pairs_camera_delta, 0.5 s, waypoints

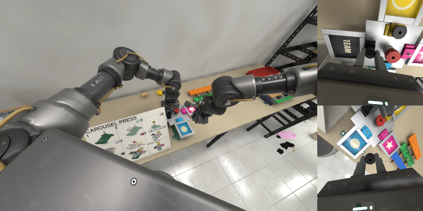R 210 65 617, -3 32 95, 14 -94 32, 27. L 73 54 751, 0 62 78, 98 -14 11, 27. Base. Head 20 52. Camera 728, 0 -62 -79

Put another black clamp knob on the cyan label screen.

R: position x=+0 y=+0 z=+0 grip=-27 | L: position x=+0 y=+0 z=+0 rotation rx=-0.1 ry=+38.4 rz=+48.8 grip=-27 | base forward=+0 left=+0 turn_left=+0.0 | head pan=-0.1 tilt=+0.0
